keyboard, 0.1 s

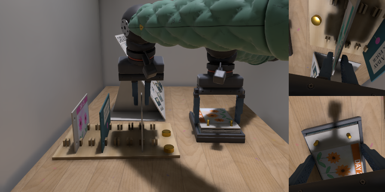R 196 247 665, 0 100 0, -100 0 6, 99. L -10 194 672, -1 95 31, -100 0 -2, 18. Base. Camera 1092, 0 26 96, 100 1 0

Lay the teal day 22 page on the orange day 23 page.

R> z11 L> x14
